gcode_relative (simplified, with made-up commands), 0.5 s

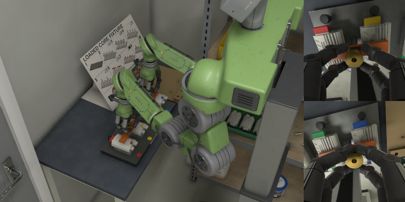R 462 -199 138, 1 0 -100, -19 -98 0, 0, tips 20 -6 145, 18 8 146, -18 8 146, -18 -8 146. L 457 19 115, 0 0 -100, -17 -98 0, 19, tips 19 18 147, 18 -18 146, -18 -18 146, -18 18 146. Base. Camera -150 957 1355, 33 -63 -70, -89 -45 -2

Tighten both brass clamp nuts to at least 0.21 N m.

T1 G91 G1 X-4.0 Y12.6 Z-5.4 A-0.2 B0.0 C0.6 S0.0
T2 G91 G1 X0.0 Y0.0 Z0.0 A0.0 B0.0 C0.0 S19.8
